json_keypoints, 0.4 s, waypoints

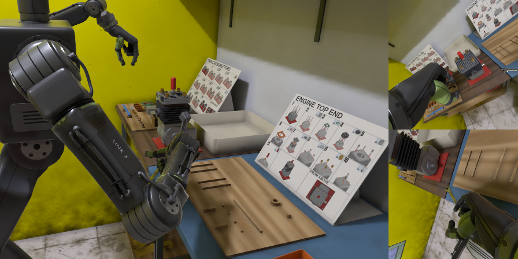R 312 72 88, -62 72 -32, 71 34 -62, 15, tips 17 25 106, 18 66 106, 7 44 73, -10 40 66, -22 39 59. L 305 404 342, 0 0 -100, -100 1 0, 10, tips 15 -29 124, 15 -65 126, 6 -44 74, -10 -40 66, -22 -39 60. Base. Camera 67 -875 559, 35 87 -35, 93 -36 4
{"right": {"points": [386.4, -14.3, 126.1, 299.5, 65.8, 98.7, 324.1, 77.5, 77.0], "thumb": [16.7, 24.9, 105.6], "index": [17.6, 65.7, 106.4], "middle": [6.6, 43.8, 73.5], "ring": [-9.8, 40.2, 65.7], "little": [-21.5, 39.3, 59.5]}, "left": {"points": [304.7, 405.0, 462.3, 289.9, 404.5, 342.2, 319.8, 404.4, 342.3], "thumb": [15.1, -29.3, 123.9], "index": [14.9, -64.8, 125.9], "middle": [6.4, -43.6, 74.2], "ring": [-10.0, -40.4, 66.1], "little": [-21.7, -38.6, 59.6]}, "base": [0.0, 0.0, 0.000]}

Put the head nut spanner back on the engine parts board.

{"right": {"points": [414.6, 53.2, 153.9, 318.9, 87.0, 89.2, 330.7, 101.6, 82.3], "thumb": [18.0, 38.8, 101.9], "index": [19.6, 52.7, 102.1], "middle": [6.1, 43.6, 70.8], "ring": [-10.3, 40.1, 62.8], "little": [-21.1, 39.2, 57.4]}, "left": {"points": [304.9, 405.0, 462.2, 290.4, 404.5, 342.2, 320.0, 404.3, 342.2], "thumb": [14.9, -29.1, 123.9], "index": [14.6, -64.6, 125.8], "middle": [6.3, -42.9, 73.7], "ring": [-10.4, -39.7, 65.5], "little": [-21.5, -38.6, 59.6]}}
